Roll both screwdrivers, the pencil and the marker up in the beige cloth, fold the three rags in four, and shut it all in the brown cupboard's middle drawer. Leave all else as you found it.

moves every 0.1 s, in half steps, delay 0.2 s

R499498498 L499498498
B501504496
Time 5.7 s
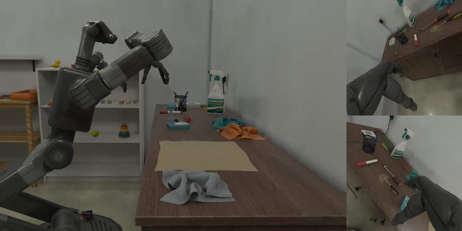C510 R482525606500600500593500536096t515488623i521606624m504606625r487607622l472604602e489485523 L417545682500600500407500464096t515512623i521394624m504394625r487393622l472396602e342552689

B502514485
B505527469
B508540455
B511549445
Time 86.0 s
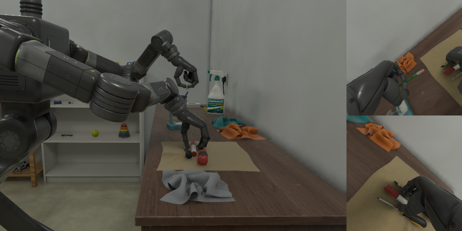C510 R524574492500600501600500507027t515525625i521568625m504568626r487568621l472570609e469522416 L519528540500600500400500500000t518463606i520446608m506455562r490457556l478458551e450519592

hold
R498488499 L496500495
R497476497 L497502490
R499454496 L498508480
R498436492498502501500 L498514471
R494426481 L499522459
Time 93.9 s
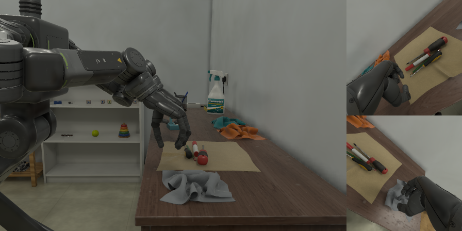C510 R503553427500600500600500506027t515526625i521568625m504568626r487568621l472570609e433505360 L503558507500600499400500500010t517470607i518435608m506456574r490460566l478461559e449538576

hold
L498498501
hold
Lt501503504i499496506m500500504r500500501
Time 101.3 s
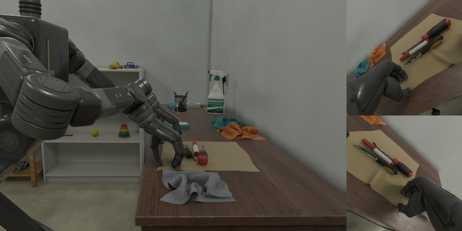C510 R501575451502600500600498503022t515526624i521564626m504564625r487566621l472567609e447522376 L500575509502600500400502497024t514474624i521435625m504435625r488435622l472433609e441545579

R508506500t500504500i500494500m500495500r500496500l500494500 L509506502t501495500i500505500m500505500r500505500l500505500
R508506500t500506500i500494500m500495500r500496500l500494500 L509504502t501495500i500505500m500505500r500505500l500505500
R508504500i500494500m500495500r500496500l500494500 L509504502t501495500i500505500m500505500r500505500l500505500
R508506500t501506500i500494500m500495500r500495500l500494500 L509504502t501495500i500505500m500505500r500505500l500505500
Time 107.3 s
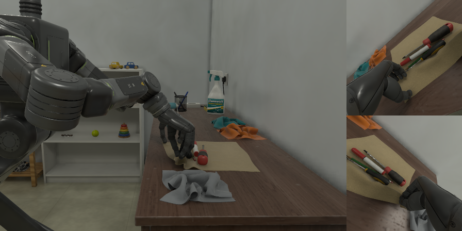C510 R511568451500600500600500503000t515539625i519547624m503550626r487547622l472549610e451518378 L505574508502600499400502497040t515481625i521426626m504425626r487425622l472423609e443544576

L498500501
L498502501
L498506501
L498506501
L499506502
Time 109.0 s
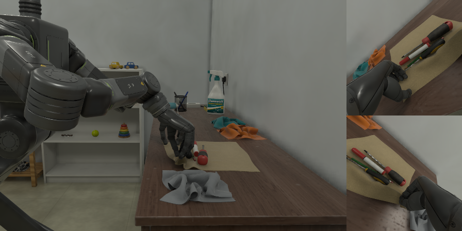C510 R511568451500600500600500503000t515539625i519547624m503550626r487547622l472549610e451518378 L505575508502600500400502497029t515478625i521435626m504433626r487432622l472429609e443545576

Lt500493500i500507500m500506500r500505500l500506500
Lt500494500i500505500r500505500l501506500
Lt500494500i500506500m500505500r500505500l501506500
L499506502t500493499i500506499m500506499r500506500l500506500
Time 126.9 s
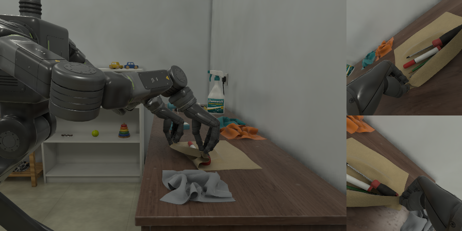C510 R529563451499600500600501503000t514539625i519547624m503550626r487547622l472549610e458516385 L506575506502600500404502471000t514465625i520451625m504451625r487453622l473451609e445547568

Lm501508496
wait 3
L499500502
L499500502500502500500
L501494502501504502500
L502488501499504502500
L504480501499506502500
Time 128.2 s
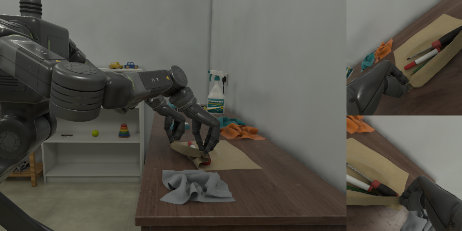C510 R529563451499600500600501503000t514539625i519547624m503550626r487547622l472549610e458516385 L508571506500600500403500476000t515466625i521452625m505451626r487453622l473451609e447544568

L518484503500508500500
L517484501500508500500
L517484501499508498500
L517486501499506498500
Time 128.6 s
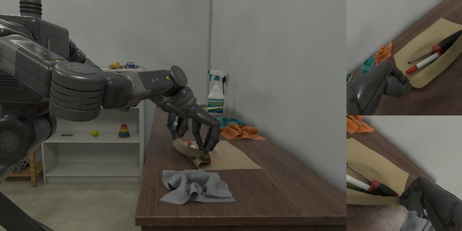C510 R529563451499600500600501503000t514539625i519547624m503550626r487547622l472549610e458516385 L512568507500600500402500482000t515466625i521452625m505451626r487453622l473451609e449542568

L515488502500506500500
L509490502
L505494503500504500500
L501496502
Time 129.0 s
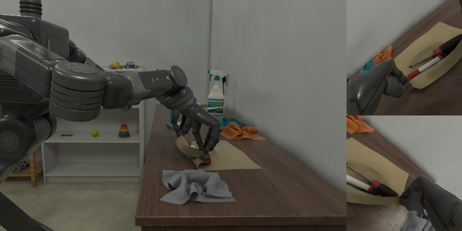C510 R529563451499600500600501503000t514539625i519547624m503550626r487547622l472549610e458516385 L515566507500600500401500486000t515466625i521452625m505451626r487453622l473451609e451541568

hold
hold
hold
hold
L501498502
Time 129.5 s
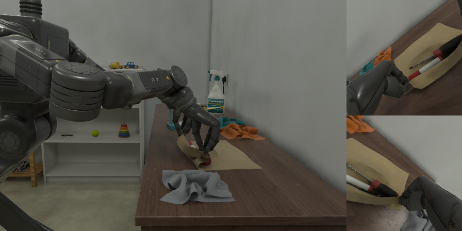C510 R529563451499600500600501503000t514539625i519547624m503550626r487547622l472549610e458516385 L515566507500600500401500487000t515466625i521452625m505451626r487453622l473451609e451540568

L505496503
R501496502 L509496504500502500500
L514494504498504501500
R502496501 L518494505498506501500
L521492509500506500500
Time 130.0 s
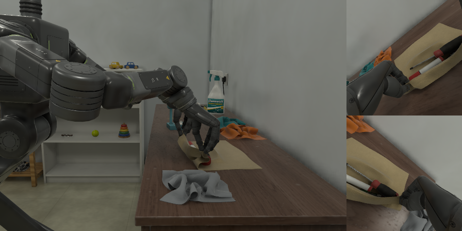C510 R529563451499600500600501503000t514539625i519547624m503550626r487547622l472549610e458515385 L517566507500600500401500488000t515466625i521452625m505451626r487453622l473451609e451540569

R502498501501500498500 L523492508500506500500
L523494506499506498500
R502498501 L523494506
L521492507499506498500
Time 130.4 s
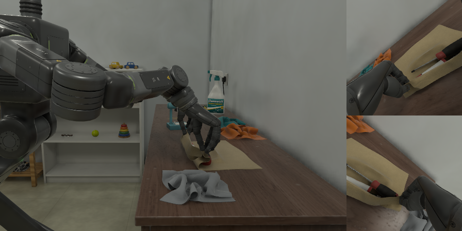C510 R530563451500600500600500503000t514539625i519547624m503550626r487547622l472549610e458516385 L521565508499600500400499491000t515466625i521452625m505451626r487453622l473451609e452538569

R502496501 L521492509500506500500
R502496501 L523494508500506500500
R506496500 L523496506
R511498501 L524494504e512486499
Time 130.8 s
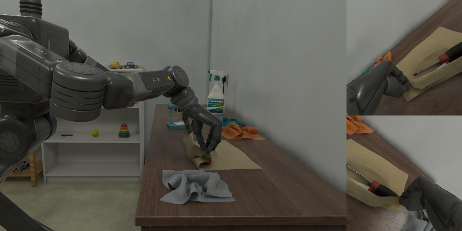C510 R530563451500600500600500503000t514539625i519547624m503550626r487547622l472549610e459516386 L526564510500600500400500495000t515466625i521452625m505451626r487453622l473451609e454536569

R515498500 L522496504500502500500e512486497
R517498501 L524498505
R521496500 L524498504
R521496502 L524498504
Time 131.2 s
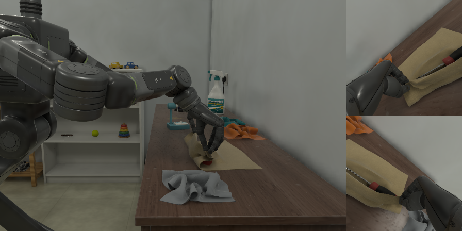C510 R533563451500600500600500503000t514539625i519547624m503550626r487547622l472549610e460515387 L531564510500600500400500497000t515466625i521452625m505451626r487453622l473451609e456534568

R521496502 L521498502
R520498503499500498500 L521500502
R519498501 L524498504
R519498501 L524498504
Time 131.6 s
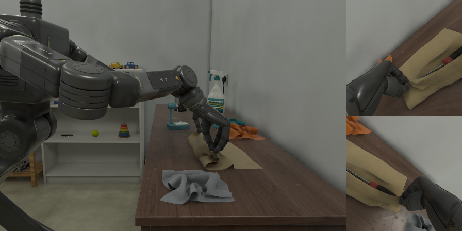C510 R538563451500600500600500503000t514539625i519547624m503550626r487547622l472549610e461515390 L536564511500600500400500497000t515466625i521452625m505451626r487453622l473451609e457533566

R519496501 L521498502
R517498501 L517500501
R511496501 L513498502
R504496501 L507498502
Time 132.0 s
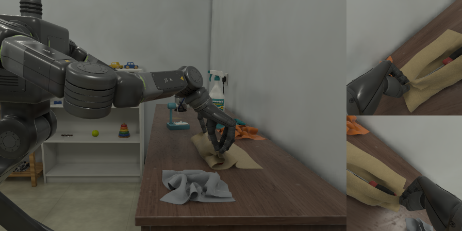C510 R541563451500600500600500503000t514539625i519547624m503550626r487547622l472549610e463515392 L540564511500600500400500497000t515466625i521452625m505451626r487453622l473451609e459531564

R501496502 L502496501
hold
hold
hold
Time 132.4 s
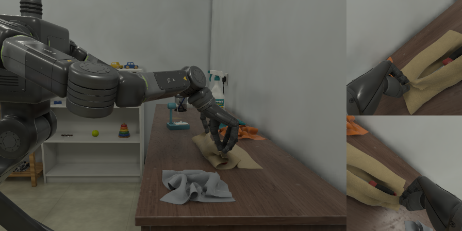C510 R543563451501600500600499503000t514539625i519547624m503550626r487547622l472549610e463515392 L542564511500600500400500497000t515466625i521452625m505451626r487453622l473451609e459531563

R496498499 L494498502
R492496500 L490498501
R484496501 L482496501
R477496500 L475496501
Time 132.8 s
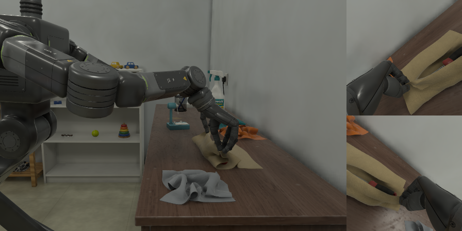C510 R542563451501600500600499503000t514539625i519547624m503550626r487547622l472549610e463515392 L541564511500600500400500497000t515466625i521452625m505451626r487453622l473451609e459531564

R471496500 L469494501
R468494499501500502500 L465494502
R466494499 L465494500
R466496499 L465494500
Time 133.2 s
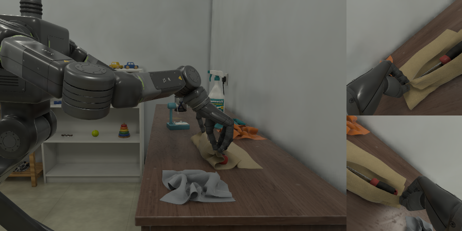C510 R537562451500600500600500503000t514539625i519547624m503550626r487547622l472549610e461516389 L535563511500600500400500497000t515466625i521452625m505451626r487453622l473451609e457533566

R466498499e491494484 L465496500
R465498502 L463498500
R465498500498498501500 L463500500e488506518
R463502500 L463502500
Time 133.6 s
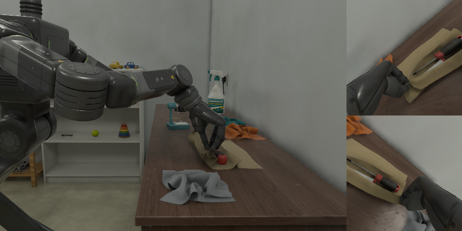C510 R531562451500600500600500503000t514539625i519547624m503550626r487547622l472549610e459515386 L529563511500600500400500497000t515466625i521452625m505451626r487453622l473451609e455535569

R463502500 L465502500
R465502500 L465502500
R465502500 L465502500
R465502500 L463502500
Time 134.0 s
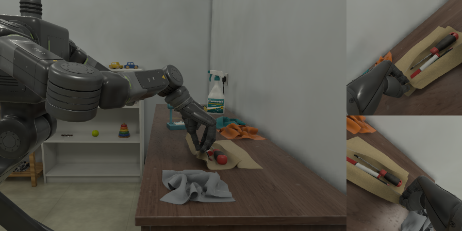C510 R524563451500600500600500504000t515539625i519547624m503550626r487547622l472549610e456516383 L523564511500600500400500497000t515466625i521452625m505451626r487453622l473451609e452537572

R463502500 L465502500
R463502500 L465502500
R463502500 L463504500
R465502500 L465504500
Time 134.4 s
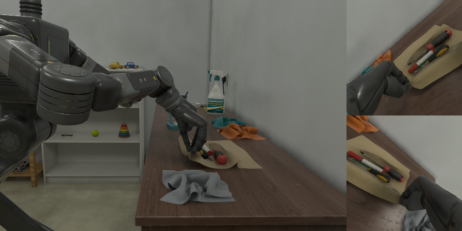C510 R518564451500600500600500504000t515539625i519547624m503550626r487547622l472549610e454517380 L516565510500600500400500497000t515466625i521452625m505451626r487453622l473451609e450539574

R465502500 L465504500
R465504500 L465504500
R465504500 L463502500
R465504500 L463504500
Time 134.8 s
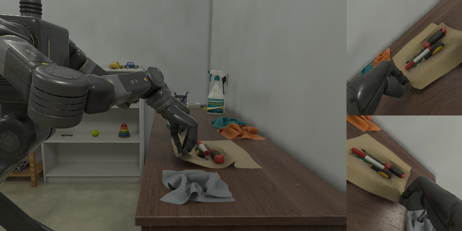C510 R511565450500600500600500504000t514539625i519547624m503550626r487547622l472549610e451517378 L509566510500600500400500497000t515466625i521452625m505451626r487453622l473451609e447541575

R466502499 L467504501
R471502500 L473502499
R479502500 L479500500e496500507
R485500500e499494496 L485500500
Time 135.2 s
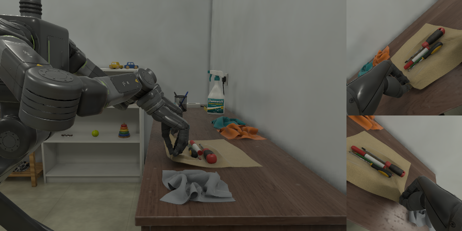C510 R505566450500600500600500504000t514539625i519547624m503550626r487547622l472549610e449518376 L503567510500600500400500497000t515466625i521452625m505451626r487453622l473451609e444543577

hold
hold
hold
hold
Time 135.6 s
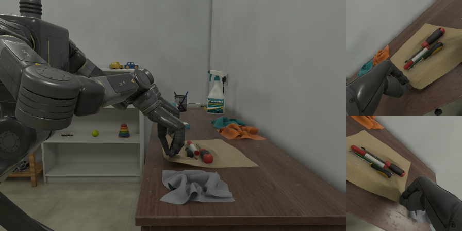C510 R503566450500600500600500504000t514539625i519547624m503550626r487547622l472549610e449518375 L502567510500600500400500497000t515466625i521452625m505451626r487453622l473451609e444543578

R496498501
R492498502 L496498501
R486498502
R482496501500502500500
R478496502
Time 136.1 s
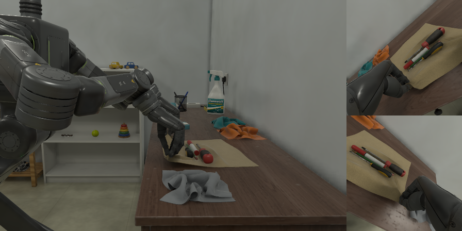C510 R503566450500600500600500504000t515539625i519547624m503550626r487547622l472549610e448518375 L501567510500600500400500497000t515466625i521452625m505451626r487453622l473451609e444543578

R477496500
R480494502 L498496501
R486490502 L500494500
R496486501 L504490501
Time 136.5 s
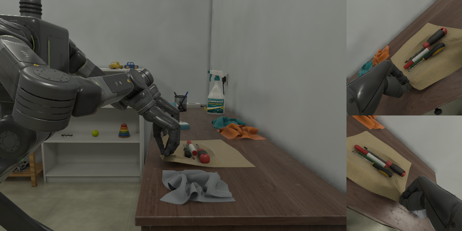C510 R499566450500600500600500503000t515539625i519547624m503550626r487547622l472549610e447518374 L501567510500600500400500497000t515466625i521452625m505451626r487453622l473451609e444543578

R506484500 L507488502
R513482501 L509486502
R515480502 L510486499
R515478502 L511486501
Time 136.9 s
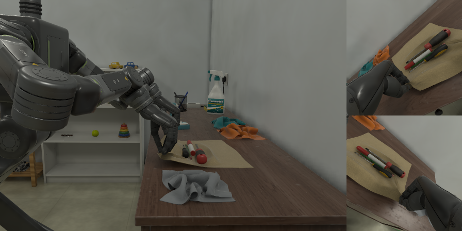C510 R499564450500600500600500503000t514539625i519547624m503550626r487547622l472549610e448517375 L502565510500600500400500497000t515466625i521452625m505451626r487453622l473451609e445542577

R515478502 L509486502
R515478502 L509486502
R513480502 L508486500
R515478500 L509486502
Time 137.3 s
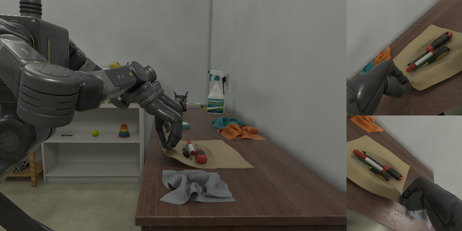C510 R503560450499600500600501503000t514539625i519547624m503550626r487547622l472549610e450516376 L505563510500600500400500497000t515466625i521452625m505451626r487453622l473451609e446541576

R515478500 L509486502
R515478502 L511486501
R515480502 L511488501
R517482501 L511488501
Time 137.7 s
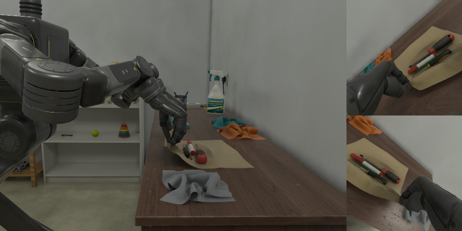C510 R505556450499600500600501503000t514539625i519547624m503550626r487547622l472549610e451514376 L507561510500600500400500497000t515466625i521452625m505451626r487453622l473451609e448539576

R518482499 L511488501
R517482501 L513486501
R517482501 L513486501
R517482501 L513486501
